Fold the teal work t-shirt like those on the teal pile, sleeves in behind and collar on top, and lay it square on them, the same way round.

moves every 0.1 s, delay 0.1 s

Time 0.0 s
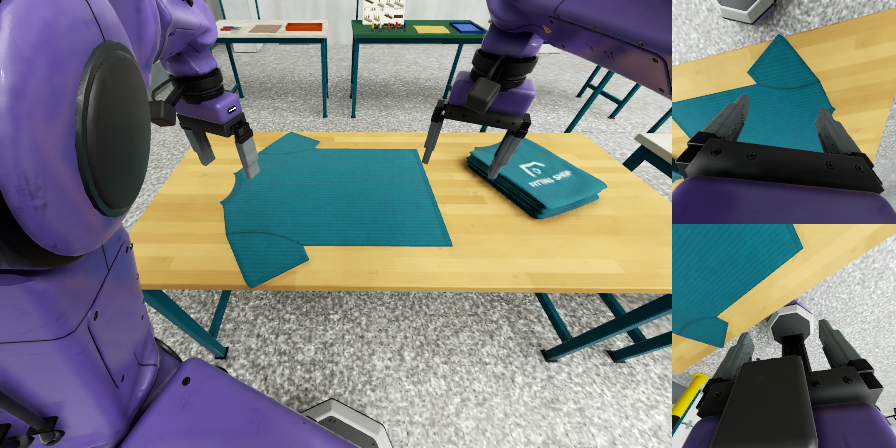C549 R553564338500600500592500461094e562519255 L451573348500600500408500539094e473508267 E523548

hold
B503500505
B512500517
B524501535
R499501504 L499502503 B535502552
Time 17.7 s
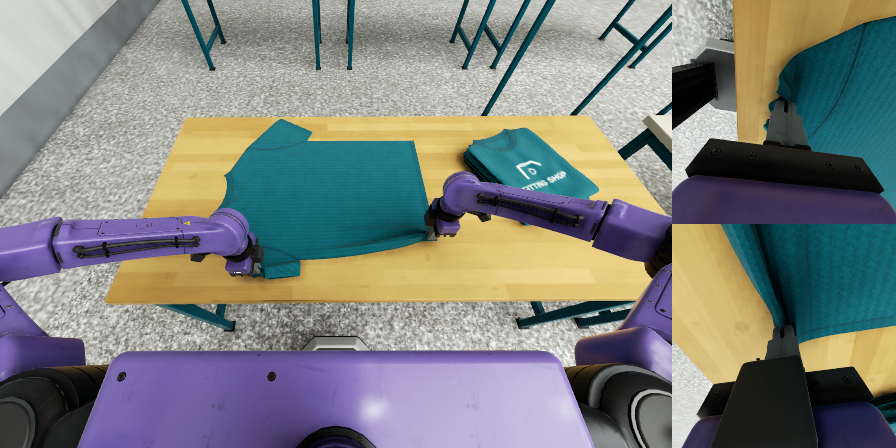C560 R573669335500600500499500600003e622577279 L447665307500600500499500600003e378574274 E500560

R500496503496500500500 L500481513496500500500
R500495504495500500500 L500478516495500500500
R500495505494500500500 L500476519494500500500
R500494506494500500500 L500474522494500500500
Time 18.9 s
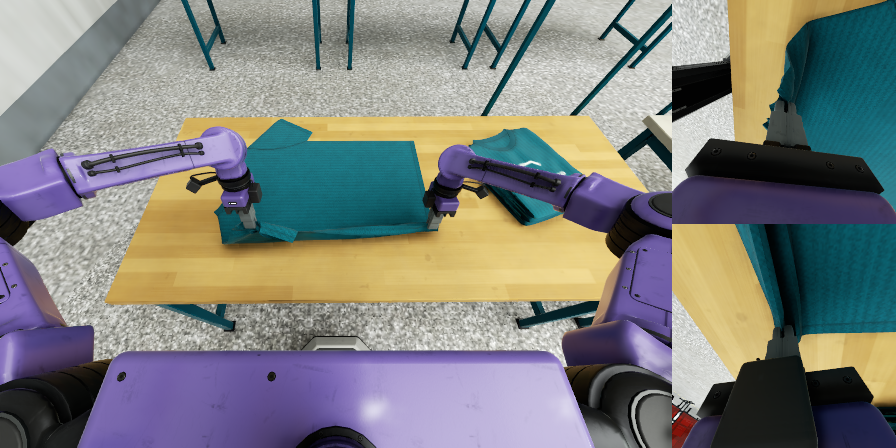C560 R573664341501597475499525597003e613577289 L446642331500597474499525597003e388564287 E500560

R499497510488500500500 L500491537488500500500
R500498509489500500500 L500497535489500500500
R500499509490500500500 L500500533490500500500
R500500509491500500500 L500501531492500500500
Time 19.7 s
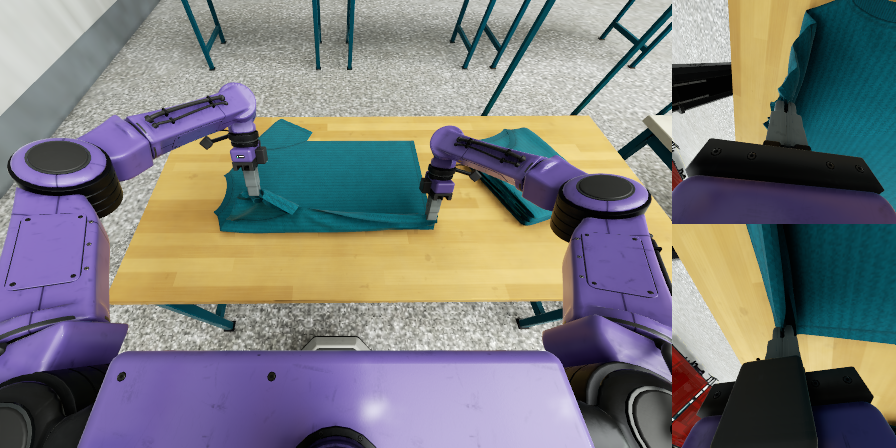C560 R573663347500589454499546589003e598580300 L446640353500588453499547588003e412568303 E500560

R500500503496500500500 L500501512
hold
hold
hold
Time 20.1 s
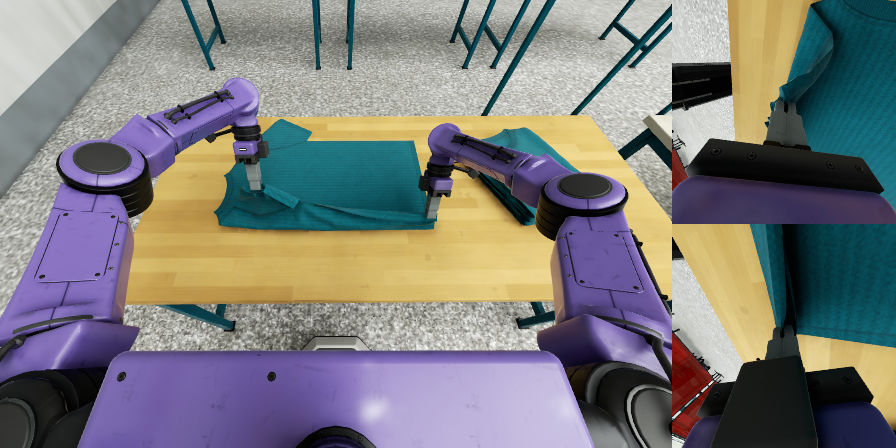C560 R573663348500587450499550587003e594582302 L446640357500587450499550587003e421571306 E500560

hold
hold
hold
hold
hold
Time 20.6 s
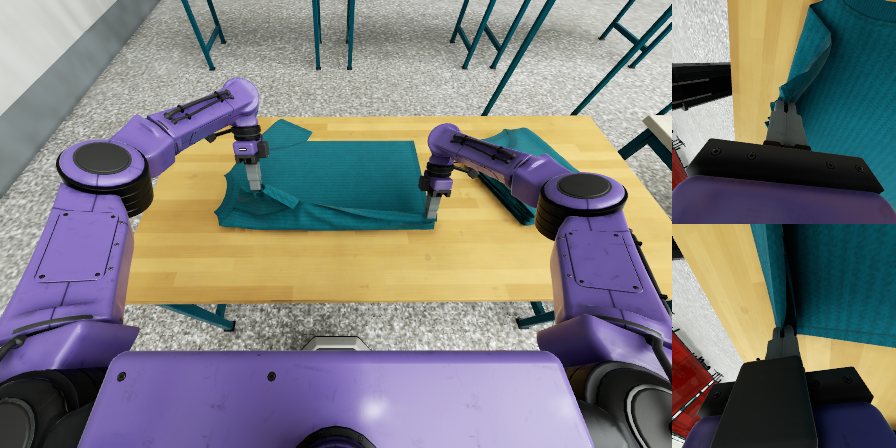C560 R573663348501587450499550587003e594582302 L446640357500587450499550587003e421571307 E500560

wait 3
L499500499
R499500499 L499500498 B501500499
R499500497 L499500497 B503500499
R499500496 L499500496 B504500498
R499500495 L499500495499499500500 B505500497
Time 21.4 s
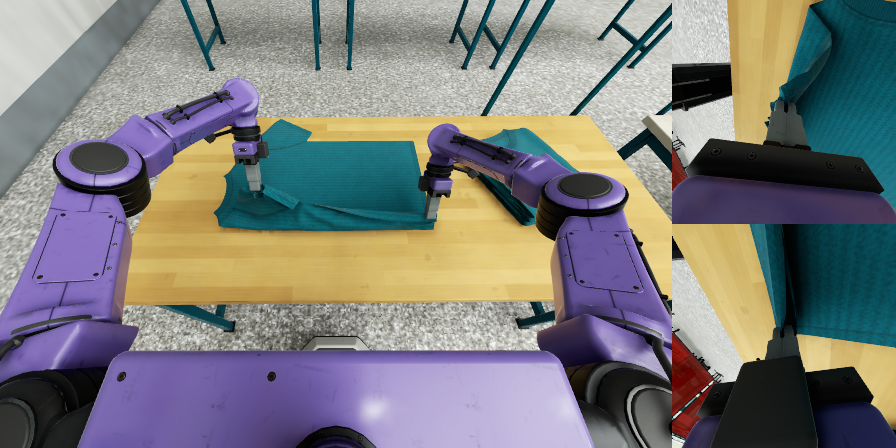C560 R572663348501587450499550587003e594582302 L446640356500587450499550587003e420571307 E500560

R499500494 L498500493 B506500496
R498499493 L498500490 B507500496
R498500492499499500500 L497500489 B508500496
R496500491 L496500487500499500500 B509500496
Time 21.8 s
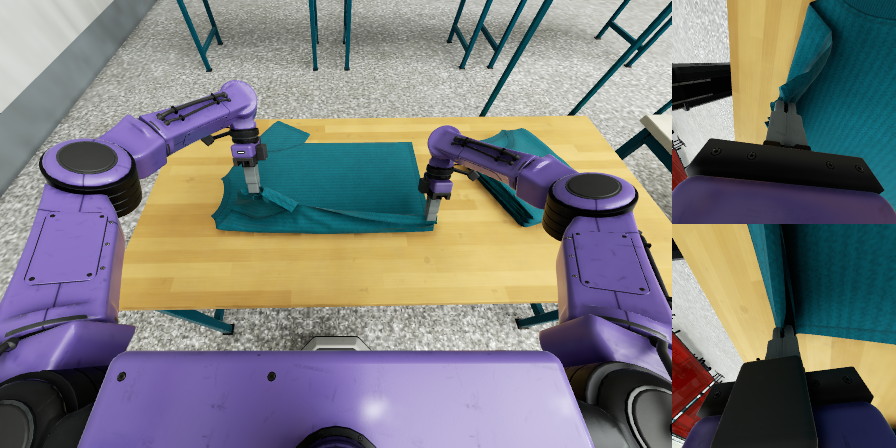C560 R572663346501587450499550587003e596581301 L445640354501587450499550587003e417570305 E500560

R496500490 L495499486 B510500495
R495500489500499500500 L494500485e480497492 B510500494
R496500488 L495500483499499500500e480497490 B511500493
R495500487500498500500 L495500482e480499490 B512500493
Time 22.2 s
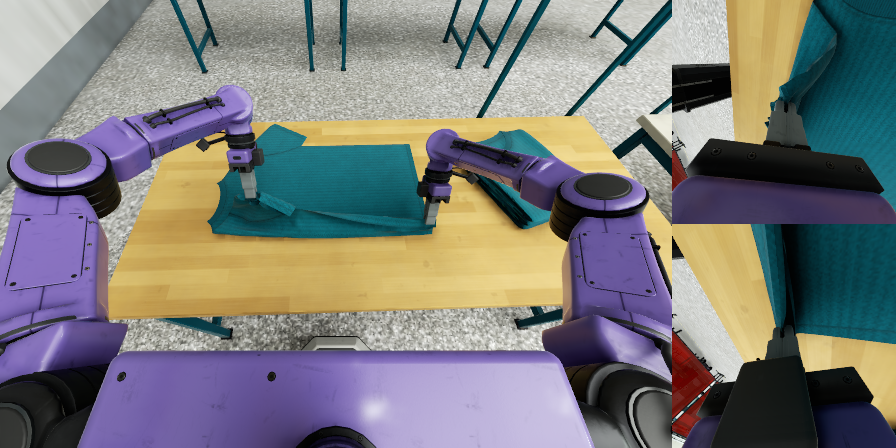C560 R571663343501587450498550587003e598580300 L444640349501587450498550587003e411568302 E500560

R495500487 L494499481499498500500 B514500493
R493500487e508500495 L493500480 B514500493
R492500486499499500500 L492500479500498500500 B515500493
R492500485499498500500 L492500477 B515500492
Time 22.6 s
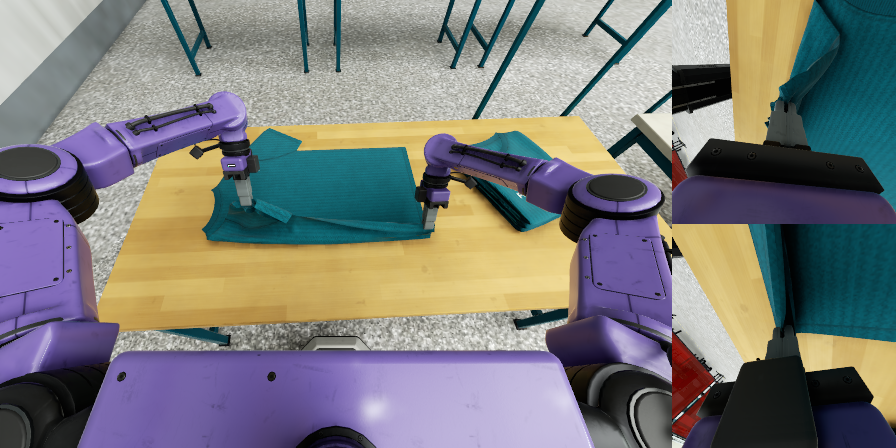C560 R569663339502587450497550587003e601579298 L442640343502587450496550586003e405567299 E500560

R493499484 L492499476500498500500 B516500492
R493500484500498500500 L493499476 B516500491
R493500483500498500500 L492500475499498500500 B517500491
R492500482500498500500 L492500474499498500500 B518500490
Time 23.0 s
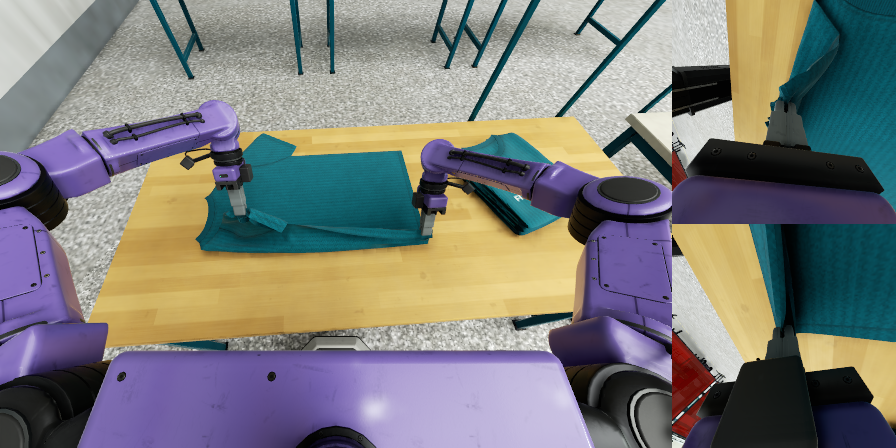C560 R566663334503587450495550586003e603578297 L439640335503587451495550587003e397565294 E500560

R492500482499498500500 L491500473499498500500 B518500491
R492500482499498500500 L492500472499498499500 B518500491
R491500482499498500500 L491500472499497500500 B518500490
R491499481500498500500 L492499471e478501477 B519500490
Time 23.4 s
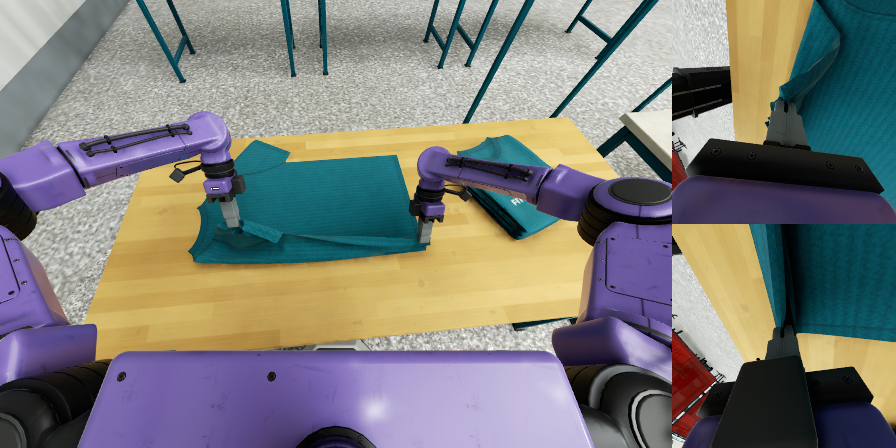C560 R563663328504586450493550586003e605577295 L436640326504587450493550586003e390564288 E500560

R491500481500497500500 L492499471500498500500 B519500490
R492500481 L492500471500498500500 B519500490
R492500481500498500500e506503495 L492500471 B519500490
R492499481499498500500e505502496 L491500471499497500500 B519500490
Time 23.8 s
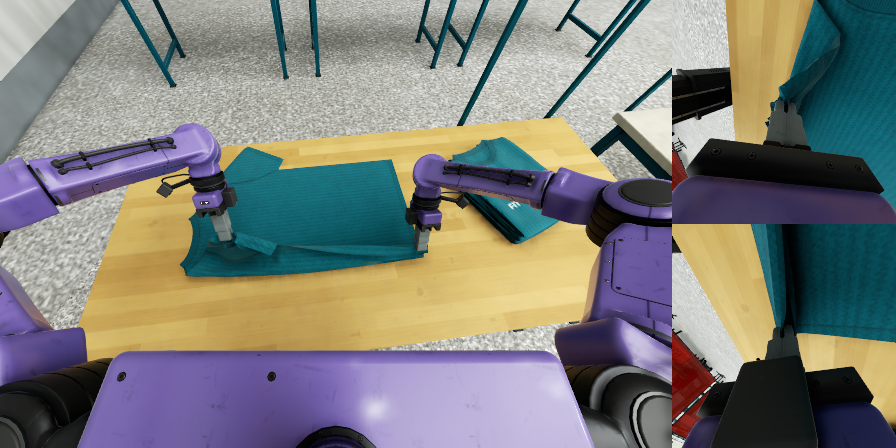C560 R561663322506587450491550586003e607576294 L434640317505587451490550586003e383564280 E500560

R492500481499497500500 L492500470 B519500490
R492500482 L492500471499497500500 B518500490
R492500482500498500500 L493499472 B518500490
R492500482500498500500 L493499471499498500500 B518500491
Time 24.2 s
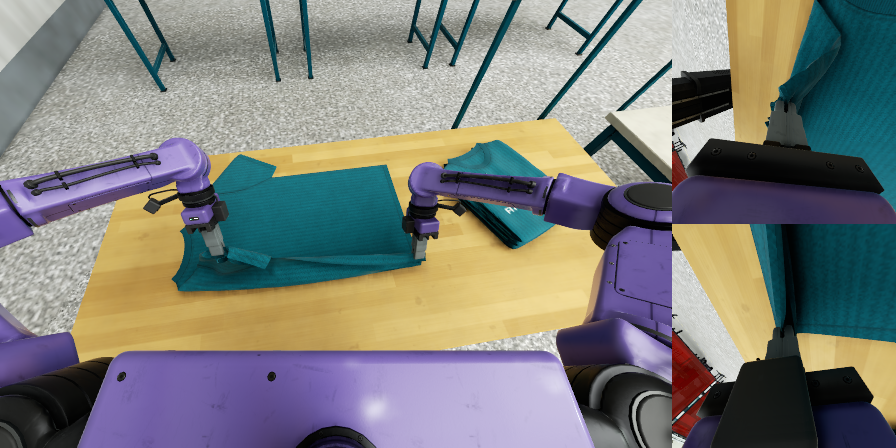C560 R558663315507586450488550586003e609577293 L431640307507587451488550586003e378565272 E500560

R492500481500497501500 L493500471500498500500 B518500490
R492500482 L493500472500498500500 B517500491
R492500483499498500500 L493500473499497500500 B517500491
R493499483499498500500 L494499474 B517500492
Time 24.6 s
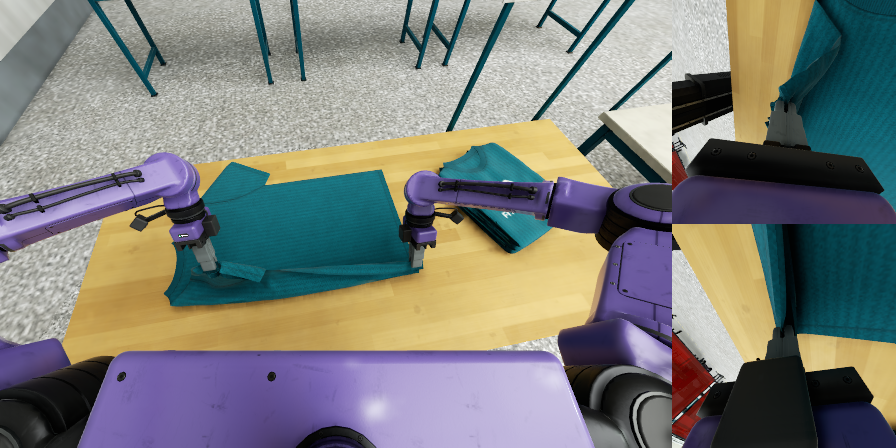C560 R555663309508587451486550585003e610576292 L429640298508587451486550586003e373566264 E500560

R493499484 L494500475499498500500 B516500491
R494500485500498500500 L495500475499498500500 B515500492
R494500485500498500500e502503498 L495500476500498500500 B514500492
R494500486500498500500 L495499476500498500500 B514500493
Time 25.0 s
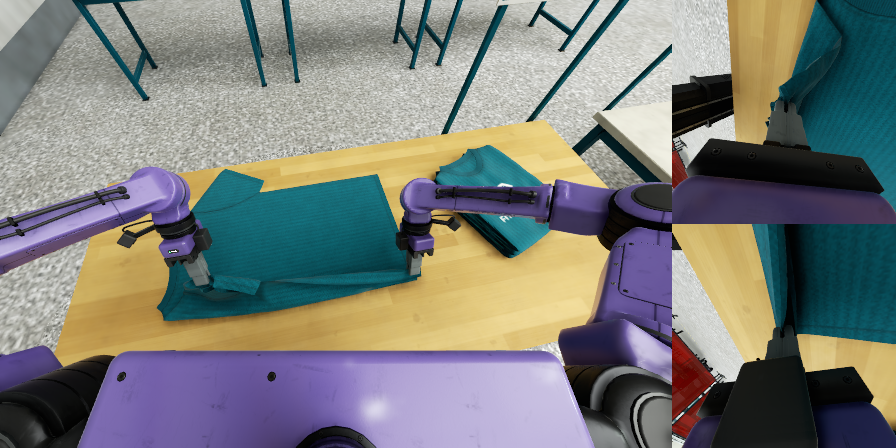C560 R553663304509587451484550585003e610576292 L427640290510586451484550585003e370569255 E500560

R494500487500498500500 L495500478500498500500 B513500493
R495500488500498500500 L496500479 B512500494
R495500488 L496500481499498500500 B511500494
R496499489499498500500 L497500482 B511500495
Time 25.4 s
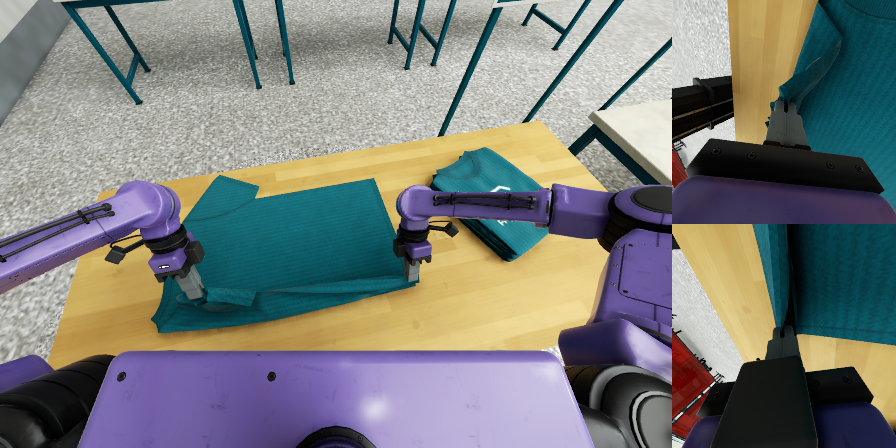C560 R551663300510587451482550585003e610577291 L425640283511587451482550585003e368572246 E500560

R496499490 L497500484 B510500495
R496500491500498500500 L497500486500499500500 B509500496
R496500492 L497500487 B507500496
R497500493 L497499488500499500500 B507500497
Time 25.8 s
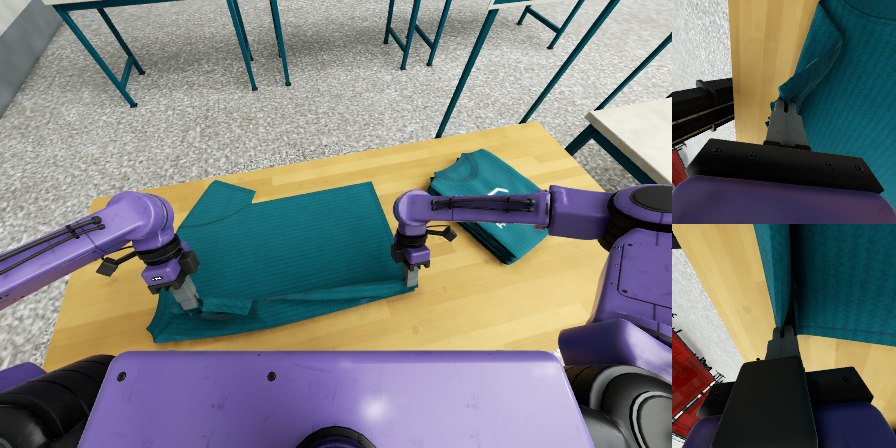C560 R550663297511587451480550584003e610576292 L424640277511587451480550584003e367575240 E500560

R497500494500499500500 L498499489500499500500 B506500497
R498500495 L498499491 B505500498
R498500497 L499500493499499500500e499499491
L499500495 B502500499
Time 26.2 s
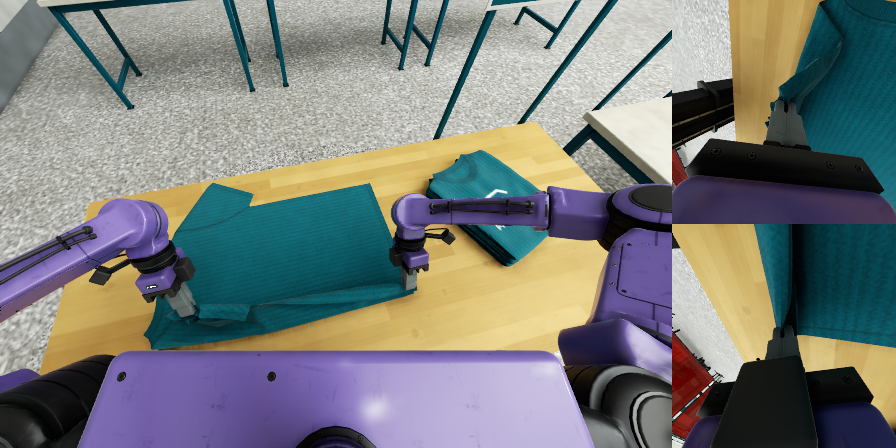C560 R549663295512587452479550584003e610576292 L424640274512587452479550584003e368577234 E500560

R499499498 L499500495
R499500499
R499500500499499500500 L499500499500499500500
R499500500
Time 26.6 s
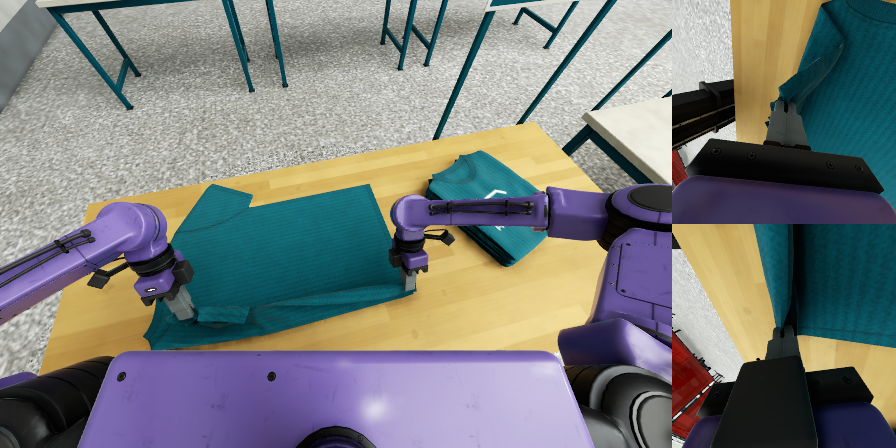C560 R548663295512587452479550584003e610577292 L423640273512586451479550584003e368577233 E500560

hold
hold
hold
hold
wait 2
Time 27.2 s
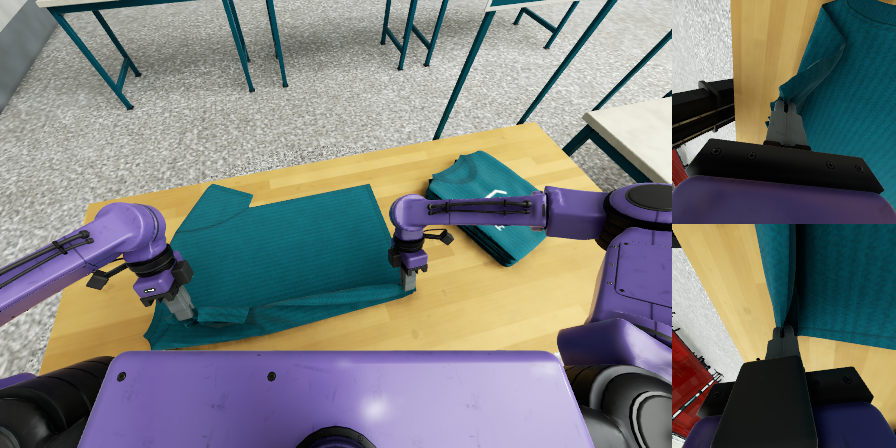C560 R548663295512586451478550584003e610577293 L423640273513587451478550584003e368577233 E500560

hold
L500500501
R500500501499500499500 L499502505498500500500
R500500503497500499500 L497505510497500499500
R500501504495500498500 L495508516495500499500
R500502505494500499500 L494511520494500498500
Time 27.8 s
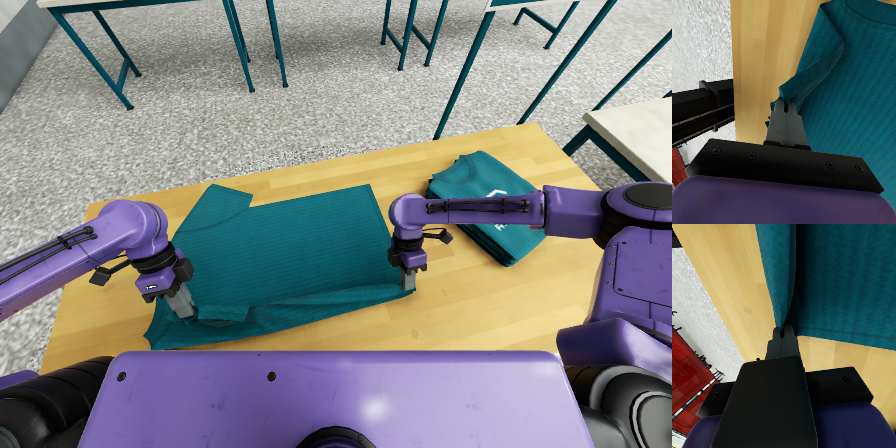C560 R548663295513586450479552583003e609577294 L423641275513585450479552583003e367577235 E500560

R499502505493500498500 L494513522494500498500
R499502506493501498500 L493515523493500498500
R499502506493500498500 L493517523493500498500
R499503506492500498500 L493520524493500498500
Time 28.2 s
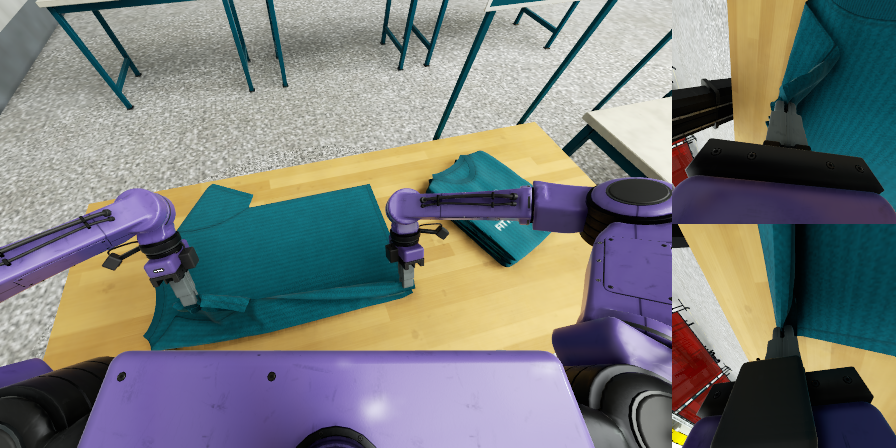C560 R548664297514581444480558579003e606577296 L421645282515581443480559578003e368574245 E500560

R499503505492500498500 L494522523493500498500
R499503505492500498500 L494524522493500498500
R499503505493500498500 L494525520493500498500
R499504504493500498500 L494526519494500499500
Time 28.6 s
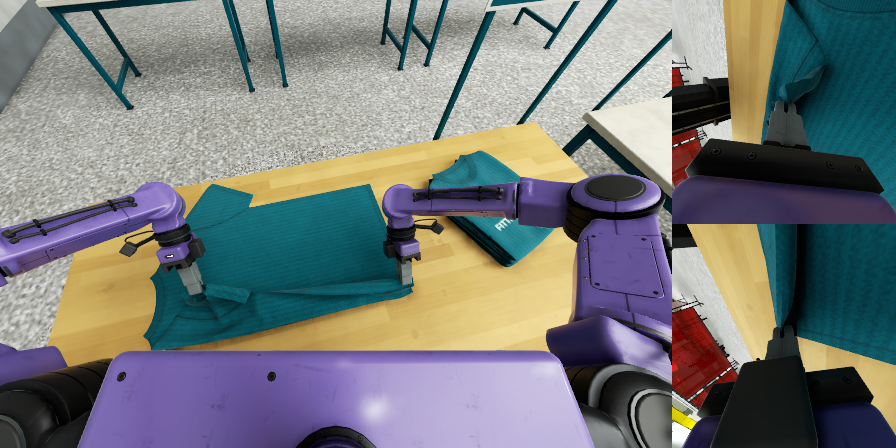C560 R547665299516576437481565573003e601579299 L418653289516575436482566573003e371571259 E500560

R499504504494500498500 L495526517494500499500
R499504503494500499500 L496525515495500499500
R500503503495500499500 L496523512495500499500
R500503502495500499500 L497520510496500499500
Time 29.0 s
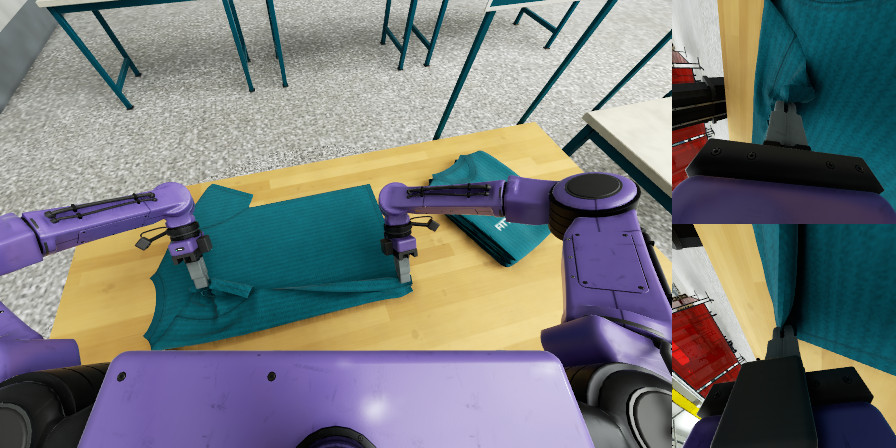C560 R547666300517571431483571569003e597580301 L417661295517570431483571568003e376573271 E500560

L498513506
hold
R500500500
hold
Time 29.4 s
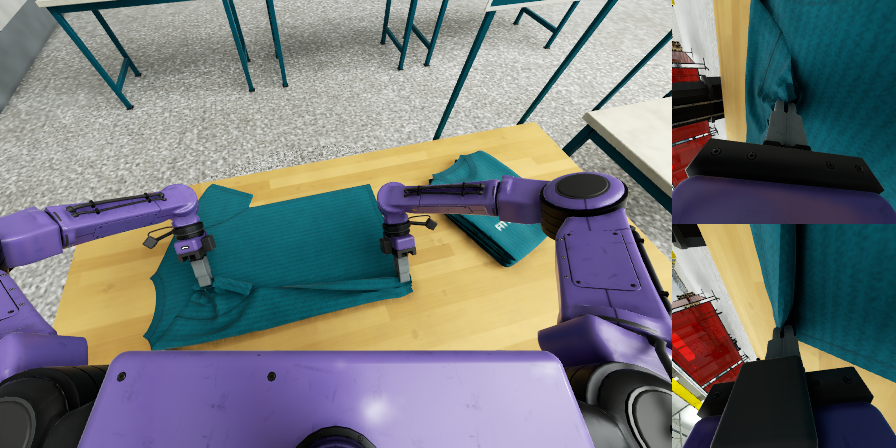C560 R547667300518568429483573566003e595581302 L416665297518568429483573566003e379575276 E500560

hold
L500500500
R500500501
R499499504 L500500501
R498498508 L500500501
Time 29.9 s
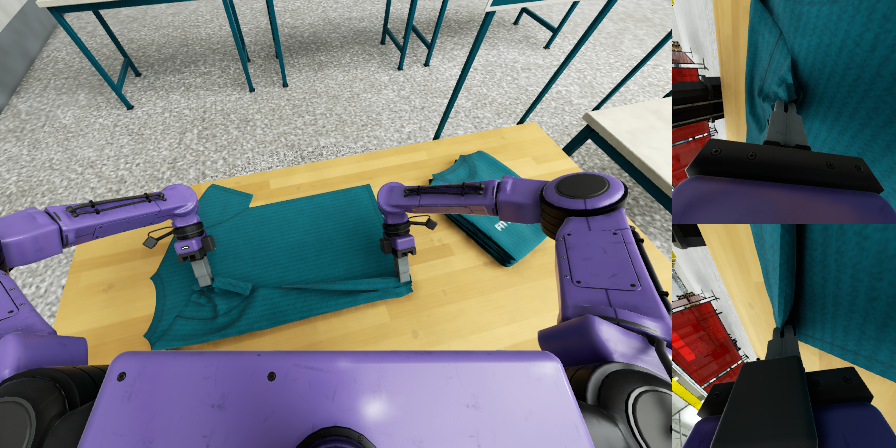C560 R547667301518568429483573566003e595581302 L416665297518568429483573566003e379575276 E500560

R497498510 L499500502
R497498511 L499501502
R498499508
hold
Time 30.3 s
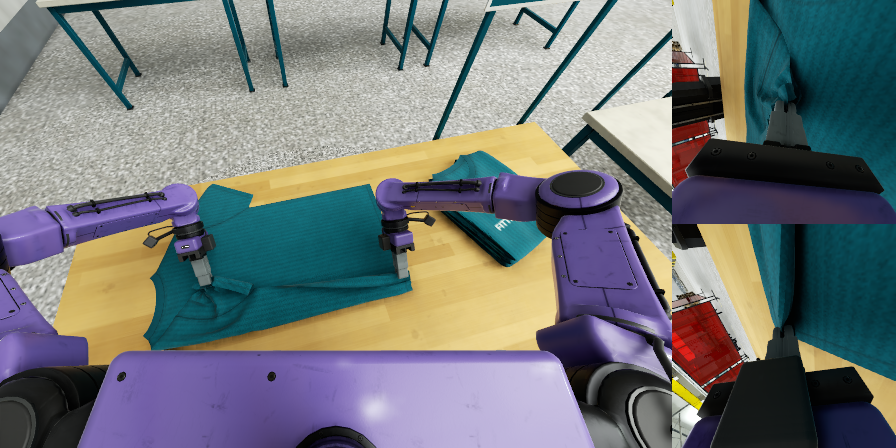C560 R546666303518568429483573566003e593581303 L416665297518568429483573566003e379575277 E500560

hold
hold
R500500499500500500510 L500500500500500500510
hold
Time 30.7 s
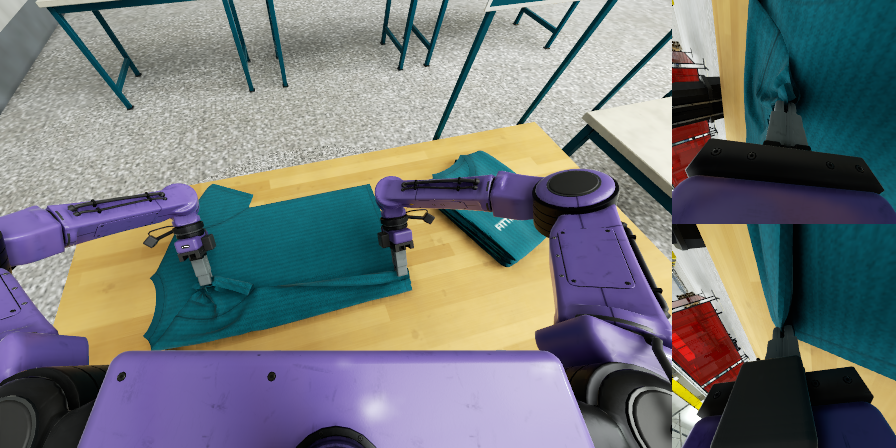C560 R546666305518568429483573566003e592581303 L416666298518568429483573566003e380575277 E500560

R500500500500500500512 L500500500500500500513
hold
hold
L500499501
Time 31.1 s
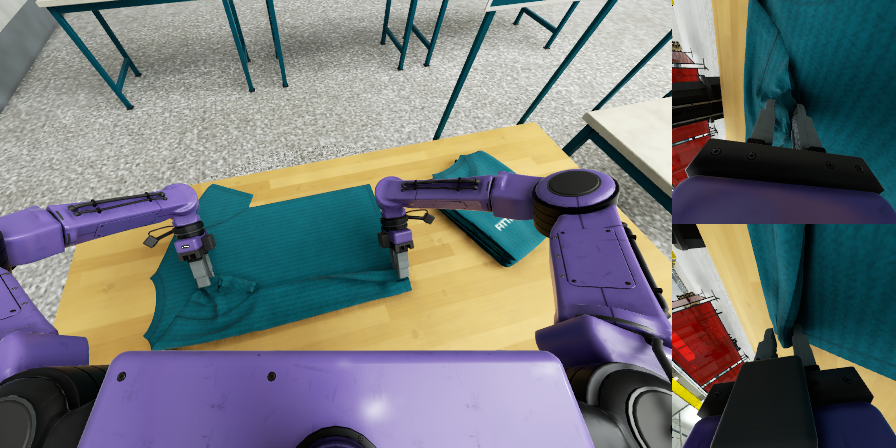C560 R546666305518568429483573566025e592581303 L416666298518568429483573566026e380575277 E500560

R500500502e501503499 L499499502
R499500504 L499499504
R499500507501500500500 L498500506
R498500509 L498500509501500500500
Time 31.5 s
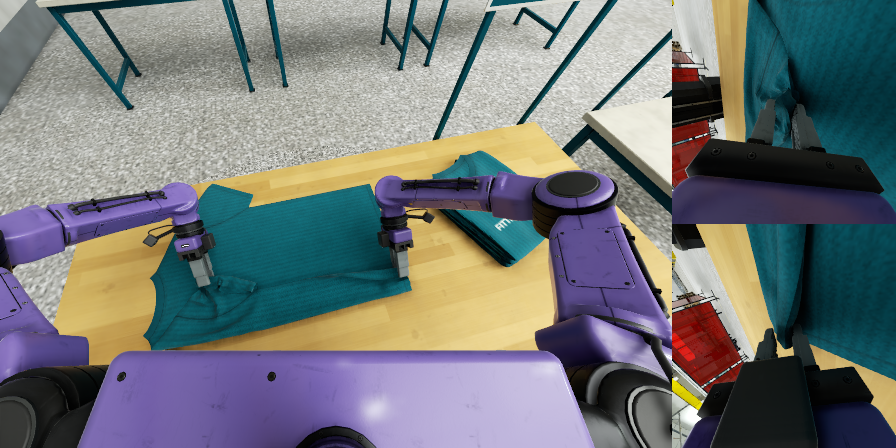C560 R546666305518568429483573566025e592582303 L416665298518568429483573566026e380575277 E500560

R497499512502500500503 L497499512
R496499515 L497499516502500501500e503501503
R495499518503500501500 L496498519503500501503
R495499521503500501500 L495498521504500501500
